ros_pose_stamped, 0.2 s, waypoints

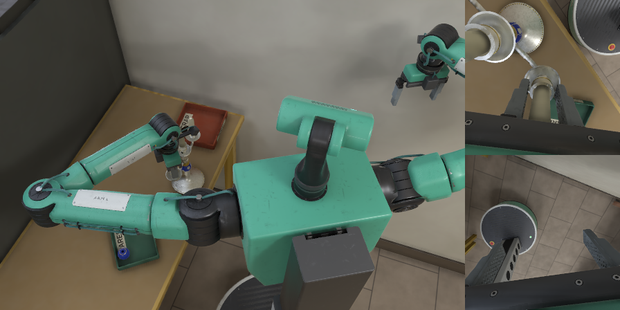R 354 -415 1231, 0 0 -100, 0 -100 0, 110. L 396 315 995, 0 0 -100, -98 -18 0, 37. Base. Camera -460 257 2207, 58 -9 -81, -17 -98 -1
right_pose: {position: {x: 0.3537, y: -0.4153, z: 1.2313}, orientation: {x: -1.000, y: 0.000, z: 0.001, w: 0.001}}
right_gripper: {position: 0.1100}
left_pose: {position: {x: 0.3963, y: 0.3152, z: 0.9947}, orientation: {x: -0.768, y: 0.641, z: -0.001, w: 0.001}}
left_gripper: {position: 0.0367}
base: {forward: 0.0000, left: 0.0000, turn_left: 0.000}

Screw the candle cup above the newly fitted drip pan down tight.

right_pose: {position: {x: 0.3535, y: -0.4150, z: 1.2314}, orientation: {x: -1.000, y: 0.000, z: 0.000, w: 0.000}}
left_pose: {position: {x: 0.3969, y: 0.3160, z: 0.9943}, orientation: {x: -0.900, y: 0.436, z: -0.001, w: 0.001}}
base: {forward: 0.0003, left: 0.0000, turn_left: -0.001}
